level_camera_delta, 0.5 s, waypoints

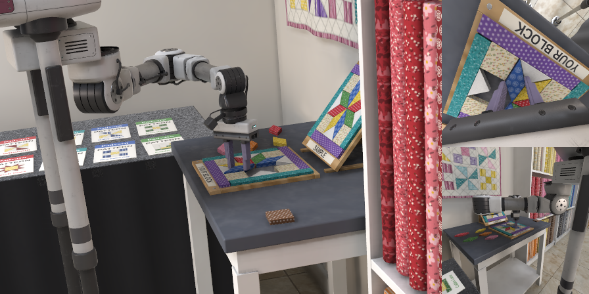R -7 588 1830, 0 100 0, -83 1 55, 38. Base. Camera 619, -3 28 96, 100 9 0

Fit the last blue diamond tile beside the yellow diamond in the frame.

R500499500500499500515 B500499500
